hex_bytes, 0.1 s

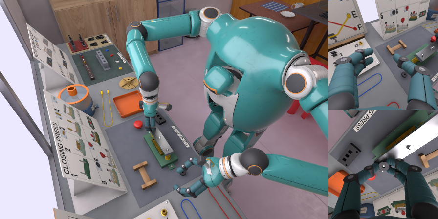R -59 711 607, 0 100 1, -12 1 -99, 15, tips 0 -17 145, 12 15 147, -12 15 146. L 44 647 325, -81 58 9, 10 -1 99, 44, tips 0 31 145, 12 -30 146, -12 -30 147. Base. Camera 809, -1 71 70, 100 1 0

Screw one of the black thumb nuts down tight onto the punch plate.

8037FD7F58127F0A65FF6800800800800800800800800800800800800800800800A56800800800800800800800800800800800800
